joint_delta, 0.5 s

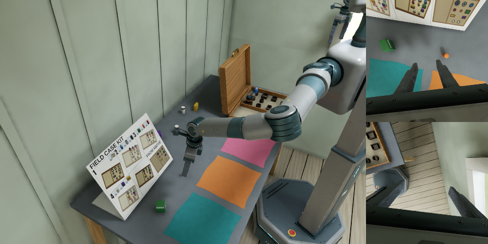R joints 148 88 -124 112 -79 112 -155, 404 -564 402, 0 0 -100, 0 -100 0, 128. L joints 78 113 -104 98 86 -55 30, 255 793 128, 14 12 -98, 68 -73 1, 53. Torso joints 792. Base. Camera -423 1299 1045, 64 -47 -61, -59 -81 0

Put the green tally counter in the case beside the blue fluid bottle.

R497502498502497496500500 L556446429239622499364500 T503 B500500500
